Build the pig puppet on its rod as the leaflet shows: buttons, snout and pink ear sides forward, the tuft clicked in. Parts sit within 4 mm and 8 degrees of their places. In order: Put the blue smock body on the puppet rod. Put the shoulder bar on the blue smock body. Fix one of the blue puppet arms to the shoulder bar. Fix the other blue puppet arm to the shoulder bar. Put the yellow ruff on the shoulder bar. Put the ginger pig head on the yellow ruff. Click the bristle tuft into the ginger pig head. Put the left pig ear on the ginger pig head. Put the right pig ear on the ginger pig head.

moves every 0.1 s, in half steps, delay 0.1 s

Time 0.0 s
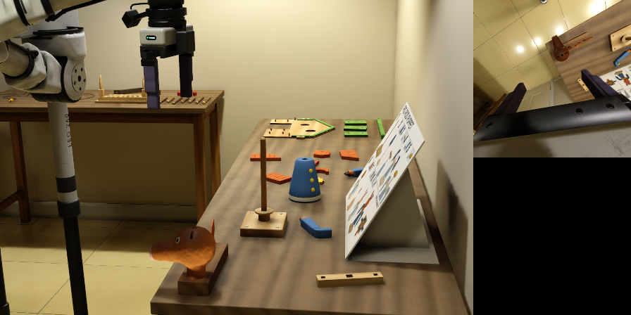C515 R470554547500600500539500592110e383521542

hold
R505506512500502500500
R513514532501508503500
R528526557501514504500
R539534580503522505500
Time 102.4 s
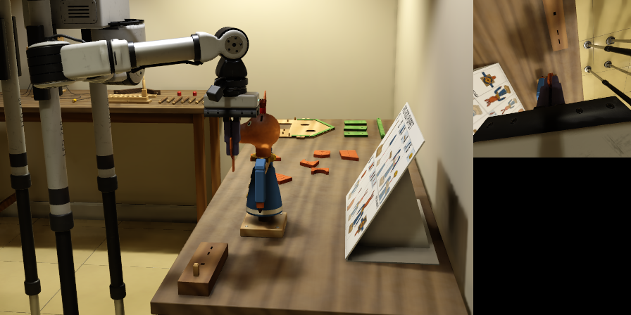C515 R497590605500600498402500517002e408540594

R549394575e573432509
R549408577e576440512
R547430574500500500500e573452513
R536472558
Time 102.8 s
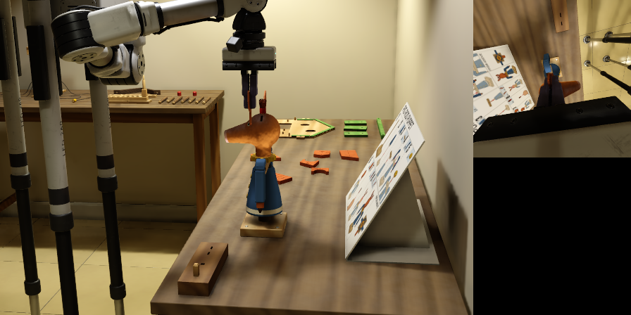C515 R507569620500600498401500516002e423526595

R522508536500500500500
R508520515
hold
hold
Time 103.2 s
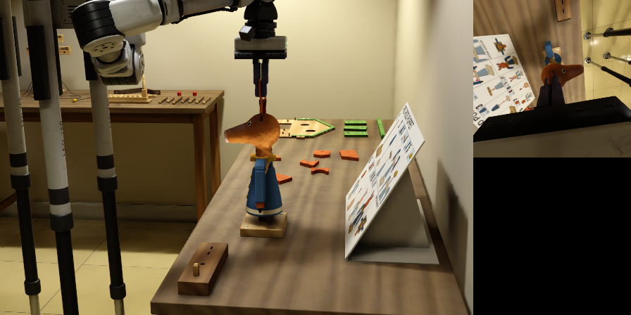C515 R512567629499600497401500516002e431523596

R500500500
hold
R500506500500502500500
R500512500501504498500
R499516502
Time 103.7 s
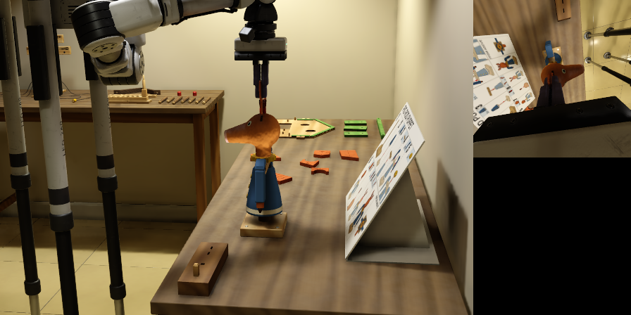C515 R512568629499600497401500517002e431524596

R501516504
R501510504
hold
hold
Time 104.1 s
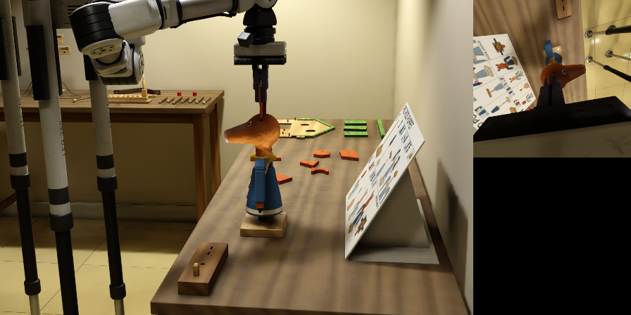C515 R512570629500600498402501518002e430525596

hold
R500512500
R500526500
R500532500
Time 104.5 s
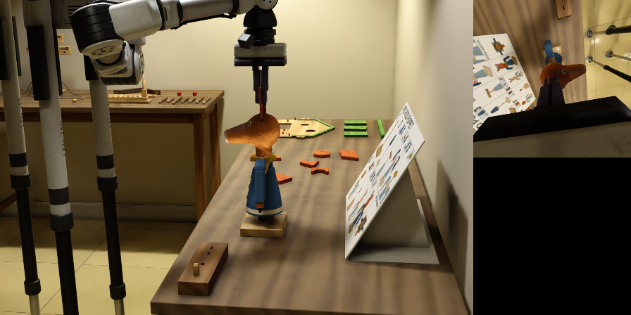C515 R512571629500600498402501518002e430525596

R500528500
R500516500
hold
R500502500
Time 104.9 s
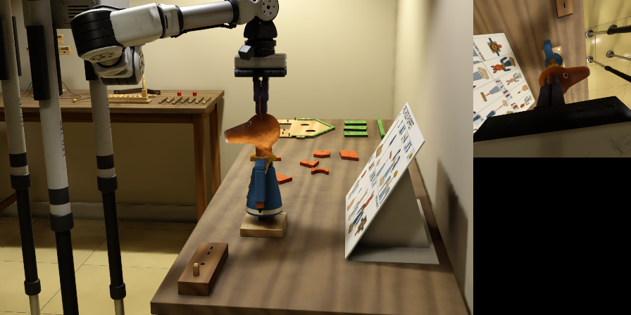C515 R512577629500600498402501518002e430527595

hold
R500502500499500502514
hold
R500502500500500500500
hold
